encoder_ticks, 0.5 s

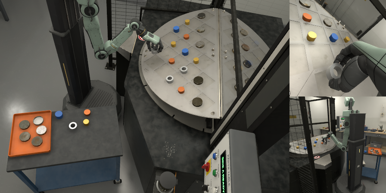R joints -35 2 138 -21 -94 14, 490 210 972, 21 -1 -98, 96 17 21, 45, tips 20 21 149, 32 85 150, 9 86 150, -14 52 67. Torso joints 624. Base. Camera 842 -1142 2292, -15 56 -81, 92 39 9
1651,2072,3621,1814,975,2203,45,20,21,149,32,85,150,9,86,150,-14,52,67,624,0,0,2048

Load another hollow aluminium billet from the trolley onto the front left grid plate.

1506,2144,3515,1815,1019,2192,30,23,61,138,29,67,145,8,66,143,-14,52,67,624,0,0,2048
